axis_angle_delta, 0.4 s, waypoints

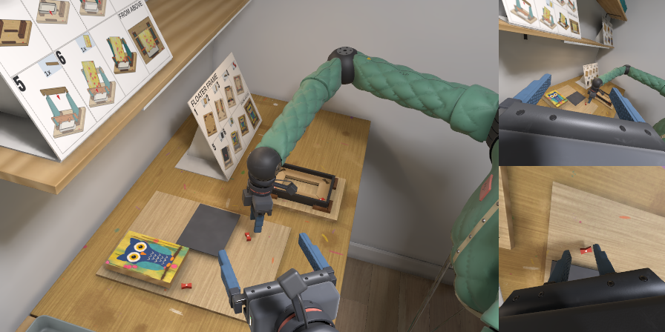R 679 -29 66, 0 0 -100, -47 88 0, 42. L 568 486 507, 56 -83 -7, -82 -56 6, 110. Base. Camera 504 957 1008, 17 -78 -60, -95 -28 10

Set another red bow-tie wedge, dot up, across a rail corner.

right position: 0.3 0.5 -0.6; rotation: -0.11 -0.23 0.97 1.5
left position: 0.0 0.0 0.0
base: 0.0 0.0 0.0
